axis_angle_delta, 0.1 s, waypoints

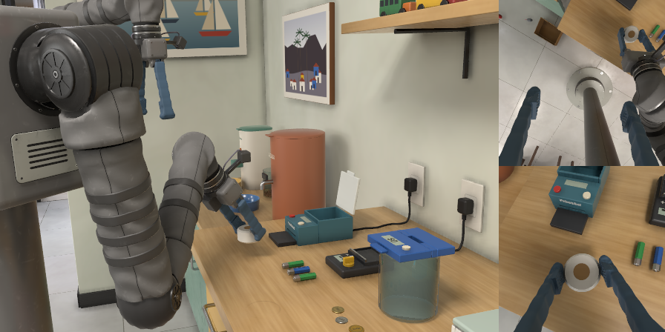R 502 -181 72, 56 -15 -81, -26 -96 0, 54. L 415 11 352, 0 0 -100, -35 -94 0, 124. Camera -421 -788 457, 82 53 -21, 54 -84 -4

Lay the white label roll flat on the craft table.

right position: -1.4 0.6 -4.2; rotation: 0.01 -0.08 1.00 5.0; gripper: 4.8
left position: 0.0 0.0 0.0; rotation: 0.69 -0.72 0.03 0.1
